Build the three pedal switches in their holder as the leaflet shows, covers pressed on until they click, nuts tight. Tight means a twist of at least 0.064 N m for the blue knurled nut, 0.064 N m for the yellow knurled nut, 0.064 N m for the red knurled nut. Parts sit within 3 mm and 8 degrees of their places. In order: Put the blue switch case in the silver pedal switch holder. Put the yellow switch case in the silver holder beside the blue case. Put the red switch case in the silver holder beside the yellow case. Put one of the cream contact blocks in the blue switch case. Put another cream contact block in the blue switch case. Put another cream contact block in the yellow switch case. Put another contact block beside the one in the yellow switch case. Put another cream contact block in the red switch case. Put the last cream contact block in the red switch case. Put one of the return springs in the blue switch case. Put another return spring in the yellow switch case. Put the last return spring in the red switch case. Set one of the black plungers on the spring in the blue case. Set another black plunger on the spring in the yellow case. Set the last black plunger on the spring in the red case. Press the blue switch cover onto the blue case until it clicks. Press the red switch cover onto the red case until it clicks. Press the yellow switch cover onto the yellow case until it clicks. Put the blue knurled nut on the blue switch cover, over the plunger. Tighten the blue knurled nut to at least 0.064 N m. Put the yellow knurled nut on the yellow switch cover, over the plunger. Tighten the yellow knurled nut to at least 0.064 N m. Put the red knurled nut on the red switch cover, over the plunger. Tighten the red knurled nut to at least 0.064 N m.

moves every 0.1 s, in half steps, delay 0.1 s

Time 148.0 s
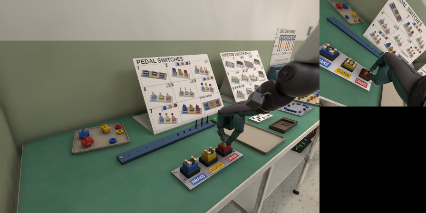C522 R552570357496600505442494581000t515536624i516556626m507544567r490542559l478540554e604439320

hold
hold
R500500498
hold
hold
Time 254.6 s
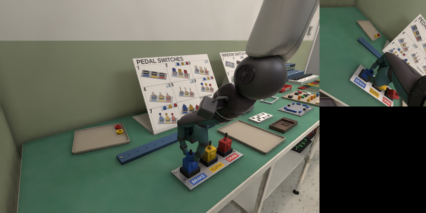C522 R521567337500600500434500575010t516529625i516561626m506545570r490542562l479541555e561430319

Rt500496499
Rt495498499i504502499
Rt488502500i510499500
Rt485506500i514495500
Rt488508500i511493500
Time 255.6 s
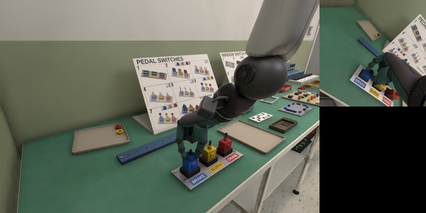C522 R521567337500600500434500575000t503535624i528555625m506545570r490542562l479541555e561430319

Rt509505499i495494498
Rt509506498i494494497
Rt510507498i494494497
Rt511508498i494493497
Rt511509497i495493497
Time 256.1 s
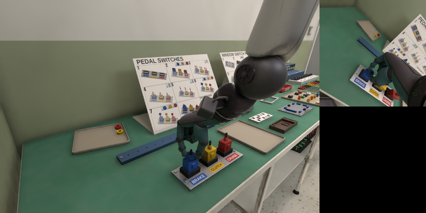C522 R521567336500600500434500575007t507531624i522559626m506545570r490542562l479541555e561430319

Rt510510497i495492497
Rt508511497
Rt504500500i498501500
Rt502497500i499503500
Rt501496500i499504500
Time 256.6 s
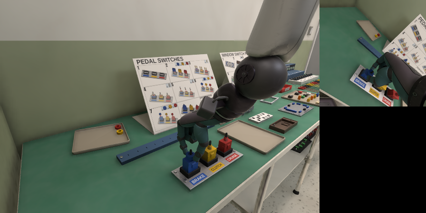C522 R521567337500600500434500575011t516528625i515562626m506545570r490542562l479541555e561430319

Rt497497500i502503500
Rt491500500i508501500
Rt486504500i514497500
Rt486507500i514493500
Rt492508499i507492499
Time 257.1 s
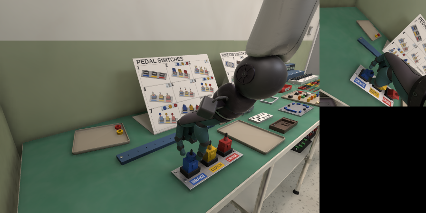C522 R521567336500600500434500575013t506527625i526564626m506545570r490542562l479541555e561430319

Rt500509499i499491499
Rt507511499i494490498
Rt509510499i494490498
Rt509506500i496493498
Rt509505499i496494497
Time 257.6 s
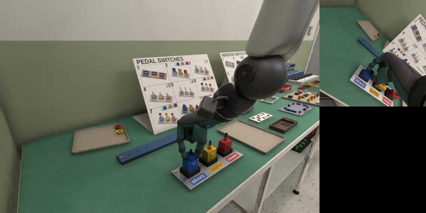C522 R521567337500600500434500575000t503535624i527556626m506545570r490542562l479541555e561430319

Rt510505499i495494497
Rt510506498i494494497
Rt511507498i494494497
Rt511508498i494493497
Rt510509497i494492497
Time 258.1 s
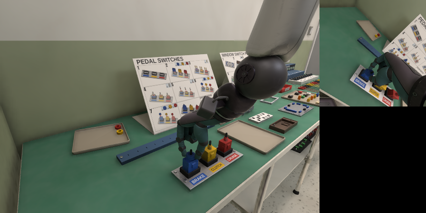C522 R521567337500600500434500575007t509530625i522560626m506545570r490542562l479541555e561430319

Rt509510497
hold
Rt503499500i499502500
Rt501496500i499505500
R502500498t499496500i500504500
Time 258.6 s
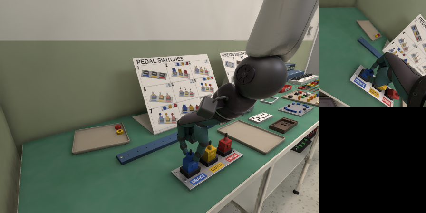C522 R521567337500600500434500575011t516528625i515563626m506545570r490542562l479541555e561430319

Rt494498500i506502500
Rt488502500i512498500
R500500500t485506500i514494500
Rt489508499i510493499
Rt497509499i502492499
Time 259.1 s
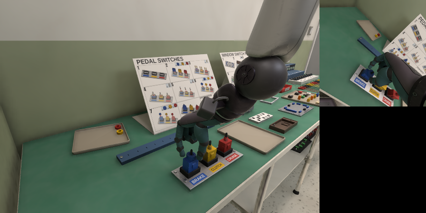C522 R521567336500600500434500575010t503528625i528562626m506545570r490542562l479541555e561430319

Rt505510499i496490498
Rt509511499i494489498
Rt509506500i495493498
hold
Rt509505499i495494497
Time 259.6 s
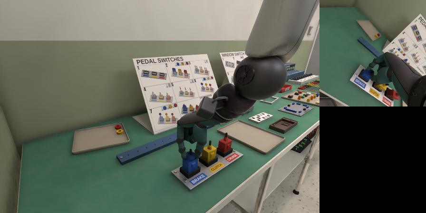C522 R521567337500600500434500575001t503534625i527556626m506545570r490542562l479541555e561430319

Rt510506498i495494497
Rt511507498i494494497
Rt511508497i494493497
Rt510509497i494492497
Rt510510497
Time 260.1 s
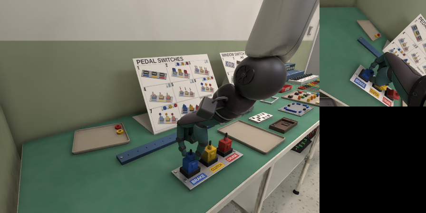C522 R521567337500600500434500575008t510530625i520560626m506545570r490542562l479541555e561430319

Ri498491497
Rt504500500i498502500
Rt502497500i499504500
Rt501496500i499505500
Rt496498499i503503499
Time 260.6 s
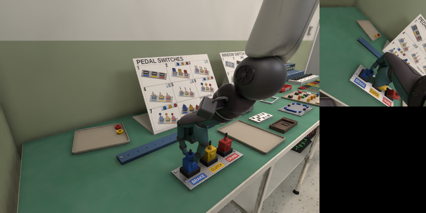C522 R521567337500600500434500575013t517527625i515564626m506545570r490542562l479541555e561430319

Rt489501500i509500500
Rt485505500i514495500
Rt486507500i512493500
Rt494508499i505492499
Rt502510499i498491498
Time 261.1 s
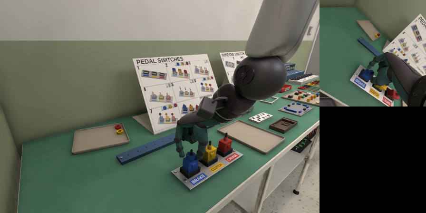C522 R521567337500600500434500575008t501530625i530560626m506545570r490542562l479541555e561430319

Rt508511499i494490498
Rt510507500
hold
R502500498t509505499i496494497
Rt509506498i495494497
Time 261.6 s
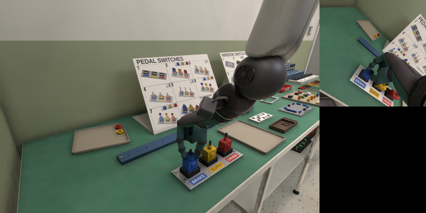C522 R521567337500600500434500575002t504534625i527557626m506545570r490542562l479541555e561430319

Rt510506498i494494497
Rt511507498i494493497
Rt511508497i494493497
Rt510510497i495492497
Rt509511497
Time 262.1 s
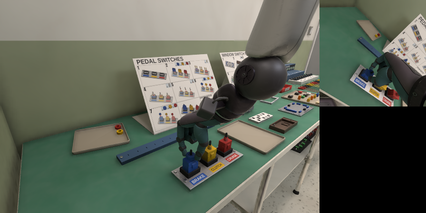C522 R521567337500600500434500575009t511529625i519561626m506545570r490542562l479541555e561430319

Rt504501500i497501500
Rt503498500i499503500
Rt501496500i499505500
Rt499497500i502503500
Rt492499500i507501500
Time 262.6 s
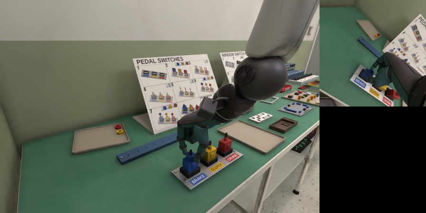C522 R521567336500600500434500575014t517526625i515565626m506545570r490542562l479541555e561430319

Rt486503500i512497500
Rt485507500i513494500
Rt491508499i509493499
Rt499509499i501491499
Rt506510499i495490498
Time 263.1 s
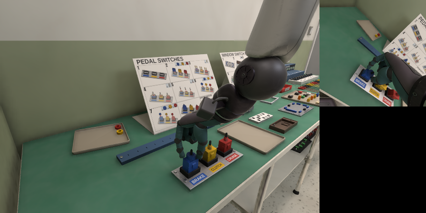C522 R521567337500600500434500575006t501532625i530559626m506545570r490542562l479541555e561430319

Rt508510499i493489498
Rt509506500i495493498
Ri496494497
Rt510505499i496494497
Rt510506498i495494497
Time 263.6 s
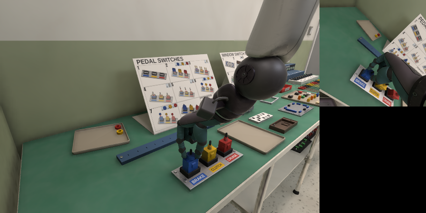C522 R521567337500600500434500575003t504533625i526557626m506545570r490542562l479541555e561430319

Rt511507497i494494497
Rt511508497i494493497
Rt510509497i494492497
Rt509510497
Rt507511497
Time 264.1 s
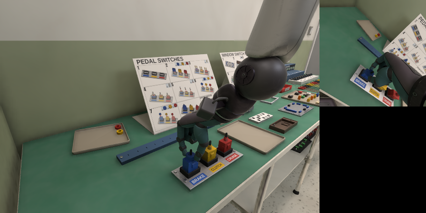C522 R521567337500600500434500575009t513529625i517561626m506545570r490542562l479541555e561430319

Rt503499500i499502500
Rt501496500i499505500
Rt500496500
Rt495498500i504503500
Rt489502500i511499500
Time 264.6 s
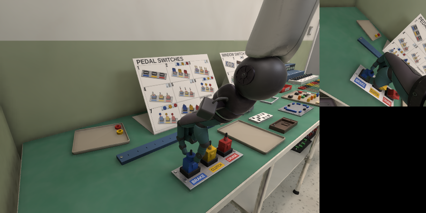C522 R521567337500600500434500575015t516525625i515565626m506545570r490542562l479541555e561430319

Rt485506500i514495500
Rt488508500i511492500
Rt495508499i504492499
Rt503510499i497490498
Rt508510499i494489497
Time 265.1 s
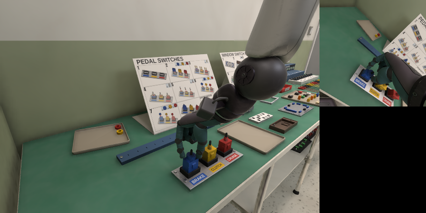C522 R521567337500600500434500575003t501533624i530558626m506545570r490542562l479541555e561430319

Rt509506500i495493498
Rt509505500
Rt509505499i495494498
Rt510506498i495494497
Rt510507498i494494497
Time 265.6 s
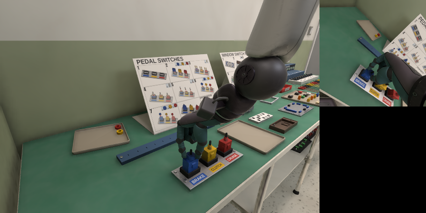C522 R521567337500600500434500575004t505532625i526557626m506545570r490542562l479541555e561430319

Rt511508498i494493497
Rt510509497i494492497
Rt510510497i495491497
Ri498491497
Rt504501500i498501500
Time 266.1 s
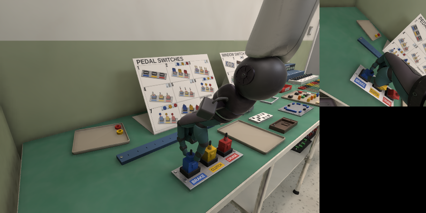C522 R521567337500600500434500575010t514528625i516561626m506545570r490542562l479541555e561430319

Rt502498499i499504500
Rt501496500i499505500
Rt498497499i503503499
Rt491500500i508501500
Rt486504500i513496500
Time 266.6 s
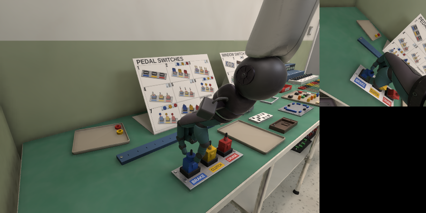C522 R521567337500600500434500575015t515525624i517565626m506545570r490542562l479541555e561430319

Rt485507500i513493500
Rt492508500i507492500
Rt501509500i500491499
Rt507511499i494490498
Rt509510499i494490497
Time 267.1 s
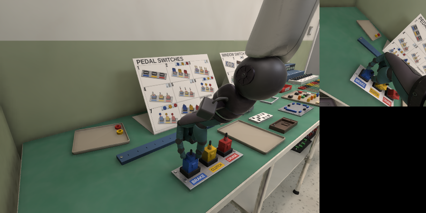C522 R521567337500600500434500575002t502534625i529556626m506545570r490542562l479541555e561430319

Rt509506499i496494498
Ri496494497
Rt510505499i495494497
Rt510506498i494494497
Rt511506498i494493497
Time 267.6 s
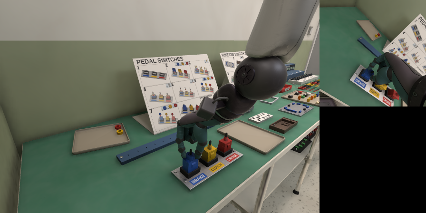C522 R521567337500600500434500575004t505533625i525558626m506545570r490542562l479541555e561430319

Rt511507497i494492497
Rt510509497i494491497
Rt509510497i496491497
hold
R502500498t502499500i499502500
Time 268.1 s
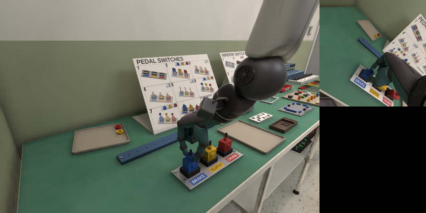C522 R521567337500600500434500575010t515528625i516561626m506545570r490542562l479541555e561430319

Rt501496500i499505500
Rt499496500i501505500
Rt494498500i506502500
Rt487503500i511498500
Rt485507500i514494500
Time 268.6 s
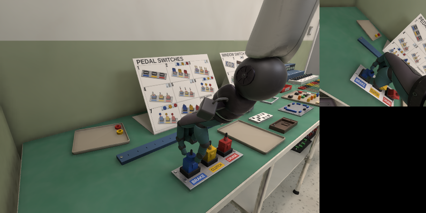C522 R521568336500600500434500575016t513525625i519566626m506545570r490542562l479541555e561430319

Rt489508499i510493499
Rt498509499i503492499
Rt505510499i496490498
Rt508510499i493489498
Rt509506500i494492498
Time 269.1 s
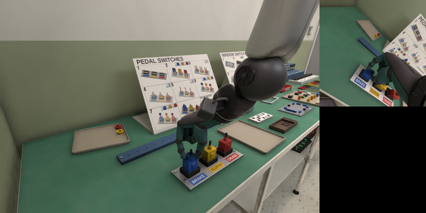C522 R521567337499600500434500575001t502535624i529556626m506545570r490542562l479541555e561430319

hold
Rt510505499i496494497
Rt510506498i495494497
Rt511507498i494494497
Rt511508498i494493497
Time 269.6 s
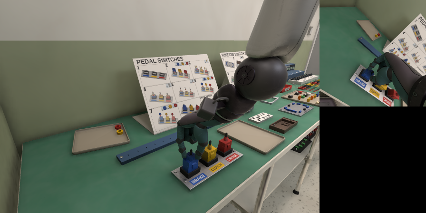C522 R521567336499600500434500575005t506531625i524558626m506545570r490542562l479541555e561430319

Rt511509497i495492497
Ri496491497
Rt508511497
Rt503500500i497501500
Rt502497500i499504500
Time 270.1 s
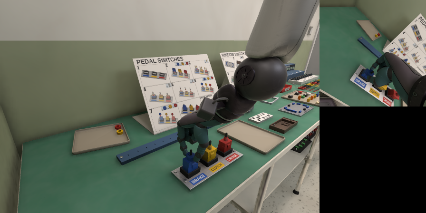C522 R521567337500600500434500575010t516528625i516561626m506545570r490542562l479541555e561430319

Rt501496499i499505499
Rt496498499i503503499
Rt489501500i509500500
Rt485505500i514496500
Rt487507500i513493500
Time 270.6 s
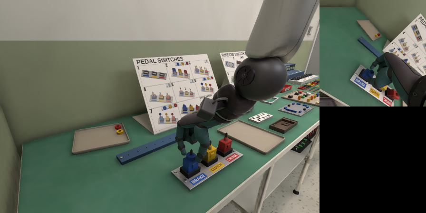C522 R521568336500600500434500575015t510526624i521565626m506545570r490542562l479541555e561430319

Rt495508500i506492500
Rt502509500i498491499
Rt508511499i494489498
Rt509507500i494492498
Rt509506499
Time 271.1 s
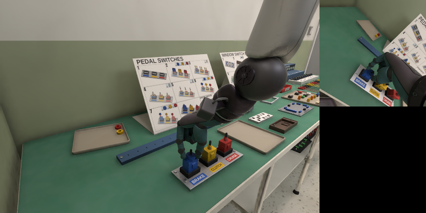C522 R521567336500600500434500575001t503535624i529557626m506545570r490542562l479541555e561430319

Rt509505499i495493497
Rt509505498i495493496
Rt510506498i494493496
Rt511507498i494493497
Ri494493497
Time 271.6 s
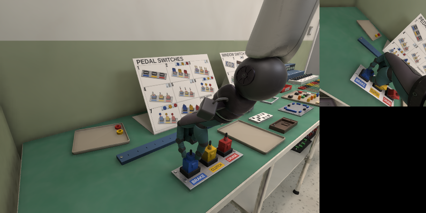C522 R521568336500600500434500575006t507531625i523559626m506545570r490542562l479541555e561430319

Rt510510497i495492497
hold
Rt504500499i497500500
Rt502498499i499503500
Rt501496500i499504500
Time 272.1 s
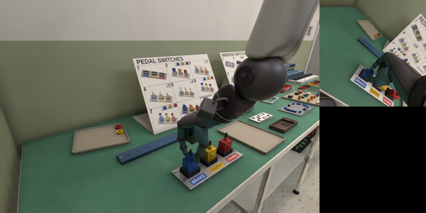C522 R521568336500600500434500575011t516528625i515562626m506545570r490542562l479541555e561430319

Rt498497500i501503500
Rt492499500i507501500
Rt486503500i512497500
Rt486507500i514494500
Rt491508500i508493500
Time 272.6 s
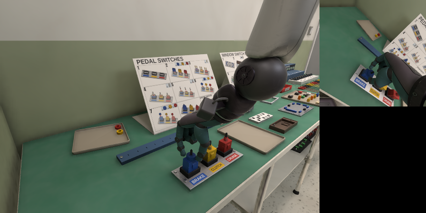C522 R521567336500600500434500575013t506526624i524564626m506545570r490542562l479541555e561430319

Rt499509500i501492499
Rt506510499i495490497
Rt509510499i494489497
Rt509506500i495492498
Rt509505499i496493498
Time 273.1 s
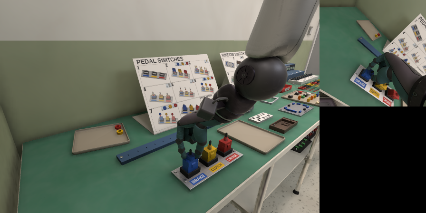C522 R521567336499600500434500575000t503535624i528556626m506545570r490542562l479541555e561430319

Rt509505499i495494497
Rt510506498i494494497
Rt511507498i494494497
Rt511508497i494493497
R500500500t510509497i495492497
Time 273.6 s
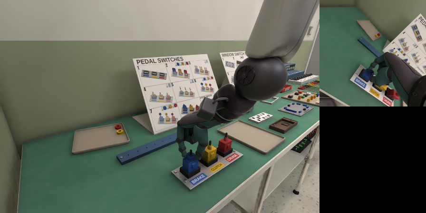C522 R521567336500600500434500575007t509530625i522560626m506545570r490542562l479541555e561430319

Rt509510497i496491497
hold
Rt503500500i498502500
R502500498t502497500i499505500
Rt500496500
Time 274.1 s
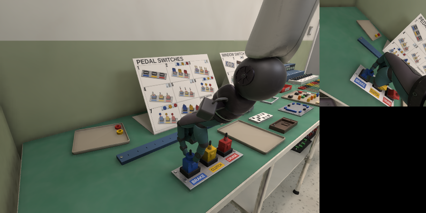C522 R521568337500600500434500575011t516528625i515562626m506545570r490542562l479541555e561430319

Rt495498500i505503500
Rt488501500i510499500
Rt485506500i514495500
Rt488508499i511493499
Rt496509499i505492499
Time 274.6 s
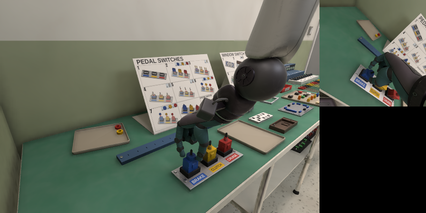C522 R521568336500600500434500575011t504528625i527563626m506545570r490542562l479541555e561430320

Rt504510499i498491498
Rt508510499i494489498
Rt509507500i494492498
hold
Rt509505499i494492497
